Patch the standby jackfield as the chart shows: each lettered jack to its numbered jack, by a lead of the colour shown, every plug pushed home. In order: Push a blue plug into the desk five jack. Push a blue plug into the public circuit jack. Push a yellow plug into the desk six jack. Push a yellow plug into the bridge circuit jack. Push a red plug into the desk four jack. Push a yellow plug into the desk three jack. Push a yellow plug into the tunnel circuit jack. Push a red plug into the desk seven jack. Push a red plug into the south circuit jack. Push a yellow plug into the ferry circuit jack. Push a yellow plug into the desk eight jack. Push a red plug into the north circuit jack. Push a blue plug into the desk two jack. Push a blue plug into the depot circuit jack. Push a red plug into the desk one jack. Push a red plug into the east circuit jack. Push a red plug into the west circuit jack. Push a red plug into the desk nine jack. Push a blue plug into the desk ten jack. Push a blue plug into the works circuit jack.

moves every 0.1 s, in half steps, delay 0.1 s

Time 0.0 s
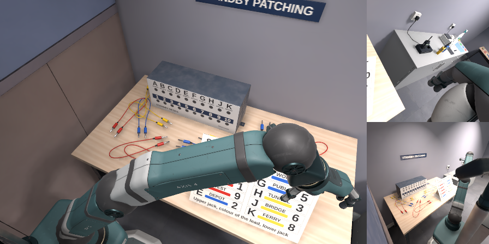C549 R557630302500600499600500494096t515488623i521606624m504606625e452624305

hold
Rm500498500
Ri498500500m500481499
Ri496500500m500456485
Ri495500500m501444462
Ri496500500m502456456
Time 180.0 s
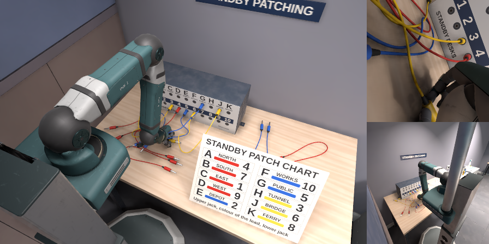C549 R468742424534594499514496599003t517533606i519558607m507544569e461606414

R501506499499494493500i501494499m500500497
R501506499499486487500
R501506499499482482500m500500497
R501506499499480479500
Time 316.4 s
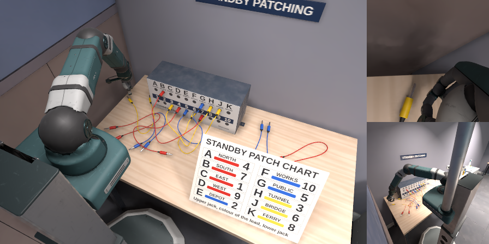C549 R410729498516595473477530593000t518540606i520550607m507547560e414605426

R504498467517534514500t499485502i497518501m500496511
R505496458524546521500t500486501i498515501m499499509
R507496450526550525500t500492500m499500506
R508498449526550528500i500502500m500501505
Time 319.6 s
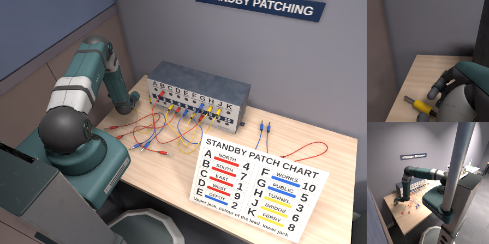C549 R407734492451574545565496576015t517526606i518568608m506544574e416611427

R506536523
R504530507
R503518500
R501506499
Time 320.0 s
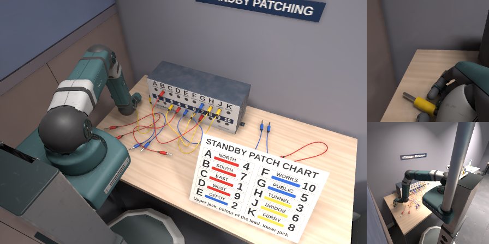C549 R407741497451574546565497576015t518526606i518568608m506544574e416620426

hold
R501504499500500500500
hold
Rt499504501i500495500
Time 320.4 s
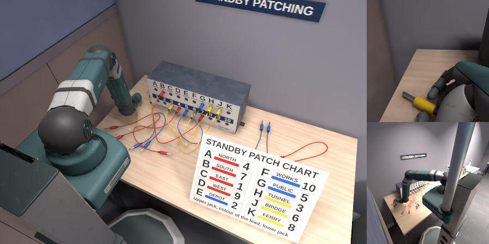C549 R408742496451574546565497576015t518526606i518568608m506544574e416621426

hold
Ri500495500
Rt499503500i501494500
hold
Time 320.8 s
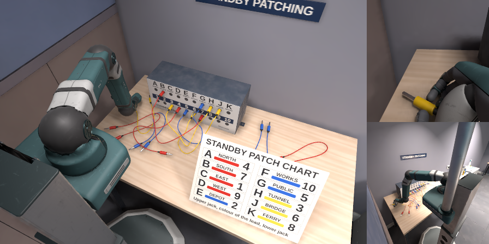C549 R408742496451574546565497576010t519529607i518563608m506544574e416621426

Rt499503500i501494500
Ri500494500
Rt498500500i500498499
Rt498502498i500497497m500500498
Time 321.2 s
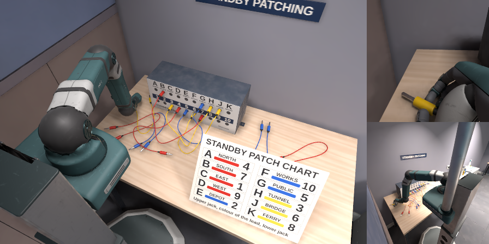C549 R408741496451574546565497576005t519531607i518558609m506544574e417621426

Rt499504497i501496496m500500497
Rm500500497
Rt499505499i501495498m500500497
Rm500500497
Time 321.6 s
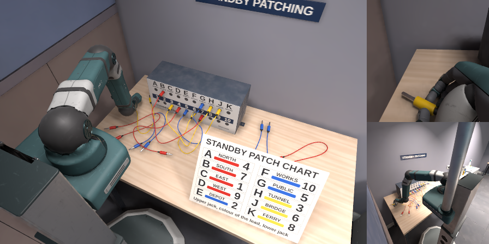C549 R408742496451574546565497576005t519532606i518558608m506544572e417621426

Ri501494498m500500497
Rt499504498m500500497
Rt499505497i501493496m500500497
Rt500510495i502489494m500500497
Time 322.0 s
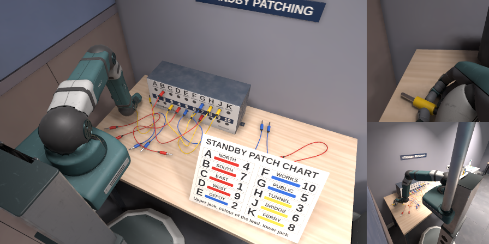C549 R408742496451574546565496576004t519532606i518558608m506545568e417621426

R499500499t500512493i503486491m500500497
R499484496m500500497
R497466494t501511495i503486492m500500497
R496452493t501506498i502490495
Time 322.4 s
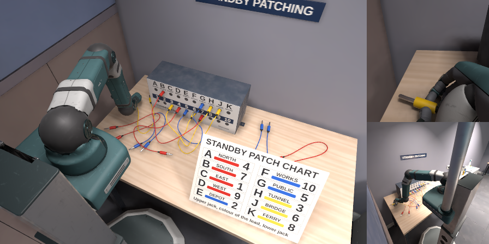C549 R408739496451574546565497576002t518534605i518558608m506545564e417619426

R497446492t500504499i501492496
R497444492i502491495
R497446492t500505498
R494446492t501504498i502491495
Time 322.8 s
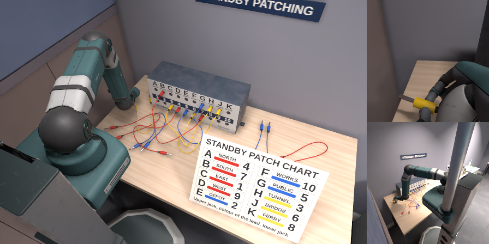C549 R407728494451574546565497576003t518534606i518558609m506545563e416608427

R494446492500498500500
R496446493
R496446493
R496444493
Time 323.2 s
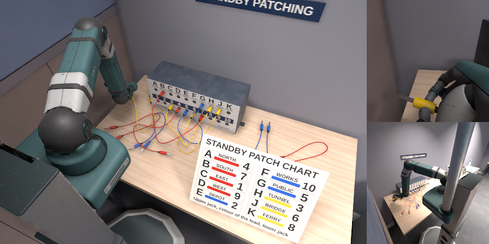C549 R407716492451574545565496576003t518534606i519558609m506545563e416596425

R496442490
R496430487
R496414484
R496402482t500505498
